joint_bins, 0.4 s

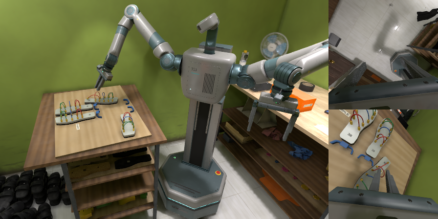R joints 24 133 -79 127 50 -30 56, 195 -761 145, 16 -46 -87, -33 -86 39, 18. L joints -21 128 28 117 122 -76 39, 472 381 319, 0 0 -100, 0 -100 0, 128. Torso joints 683. Base. Camera 1315 276 833, -79 -34 -51, -42 91 4

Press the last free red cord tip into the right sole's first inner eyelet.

134 131 110 122 91 153 95 36 128 128 128 128 128 128 128 255 128 128 128 128
